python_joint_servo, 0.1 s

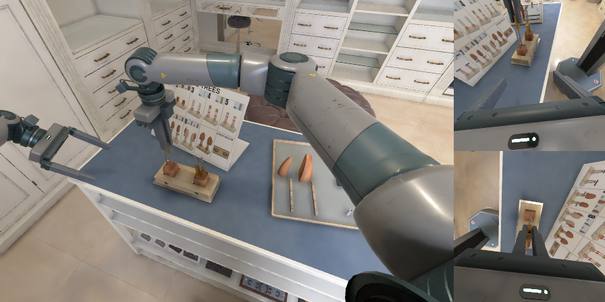R joints 87 12 -88 77 -93 91 15, 672 -5 191, 0 -1 -100, 77 -64 0, 14. L joints 76 29 -90 36 139 -90 73, 721 221 134, -24 -75 -62, -95 30 0, 128. Torso joints 814. Base. Head -19 46. Camera 134 -25 680, 65 -23 -72, -33 -95 0
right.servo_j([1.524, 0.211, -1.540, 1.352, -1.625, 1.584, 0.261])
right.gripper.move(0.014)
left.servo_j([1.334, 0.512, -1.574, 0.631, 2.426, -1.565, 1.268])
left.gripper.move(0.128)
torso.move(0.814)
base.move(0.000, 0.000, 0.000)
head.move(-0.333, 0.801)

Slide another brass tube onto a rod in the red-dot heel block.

right.servo_j([1.485, 0.208, -1.560, 1.346, -1.658, 1.546, 0.259])
right.gripper.move(0.006)
